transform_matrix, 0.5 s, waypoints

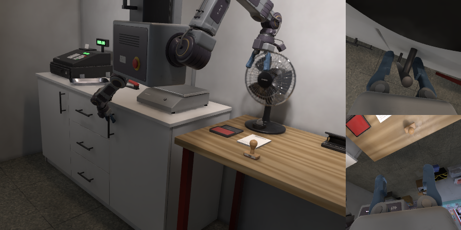R 368 -217 716, -23 0 -97, 0 -100 0, 72. L 131 647 268, 54 19 -82, 34 -94 0, 36. Base. Camera -586 -1011 866, 55 78 -29, 82 -56 6
right matrix: 0.974 0.003 -0.228 0.368 0.004 -1.000 0.002 -0.217 -0.228 -0.002 -0.974 0.716; gripper: 0.072
left matrix: 0.772 0.343 0.536 0.131 0.283 -0.939 0.194 0.647 0.570 0.001 -0.822 0.268; gripper: 0.036
base: 0.000 0.000 0.000

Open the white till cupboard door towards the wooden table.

left matrix: 0.772 0.343 0.535 0.131 0.282 -0.939 0.194 0.647 0.570 0.001 -0.822 0.267; gripper: 0.000
